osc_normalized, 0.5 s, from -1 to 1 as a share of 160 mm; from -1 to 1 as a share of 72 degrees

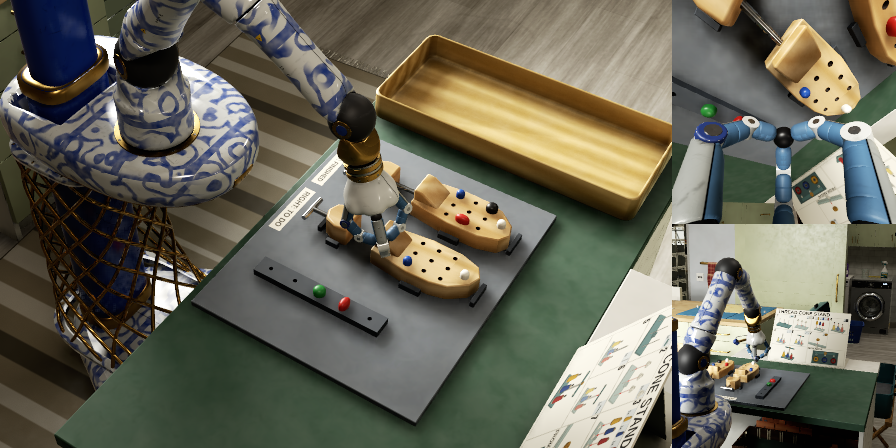R 576 -41 119, 28 -1 -96, 95 17 27, 18, tips 0 -18 133, 15 8 133, -15 8 132. Base. Camera 1097 -1032 1357, -36 58 -73, 84 54 1

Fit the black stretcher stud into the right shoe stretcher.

[0.513, 0.239, -0.182, 0.019, 0.201, 0.003, 0.95, 0.000, 0.000, 0.000, 0.000, 0.000, 0.000, 0.000, 0.000, 0.000, 0.000, 0.000, 0.000]
